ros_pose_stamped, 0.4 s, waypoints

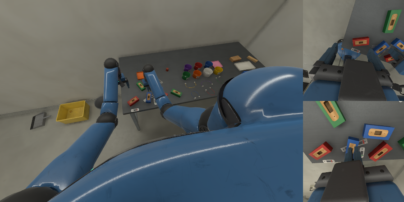R 577 -215 97, -2 0 -100, -7 -100 0, 8. L 605 0 193, 0 0 -100, 0 -100 0, 94. Camera 91 -26 819, 45 -19 -87, -40 -92 0
right_pose: {position: {x: 0.5768, y: -0.2147, z: 0.0966}, orientation: {x: -0.999, y: 0.036, z: 0.012, w: 0.001}}
right_gripper: {position: 0.0077}
left_pose: {position: {x: 0.6051, y: -0.0002, z: 0.1930}, orientation: {x: 1.000, y: 0.000, z: 0.000, w: 0.000}}
left_gripper: {position: 0.0940}

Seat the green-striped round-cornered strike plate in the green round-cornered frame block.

right_pose: {position: {x: 0.4948, y: -0.2401, z: 0.0511}, orientation: {x: -0.992, y: 0.129, z: -0.001, w: 0.002}}
right_gripper: {position: 0.0349}
left_pose: {position: {x: 0.6045, y: -0.0003, z: 0.1933}, orientation: {x: 1.000, y: 0.000, z: 0.000, w: 0.000}}
